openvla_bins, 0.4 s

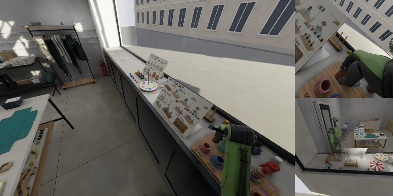R 400 229 560, 1 77 64, 65 -49 58, 25, tips 16 26 124, 24 66 125, 6 66 125, -10 44 55. Base. Camera 672, 0 -77 -63

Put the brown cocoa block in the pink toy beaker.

105 144 133 128 115 115 27 128 128 128 128 128 128 128 128 128 128 128 128 128 128 128
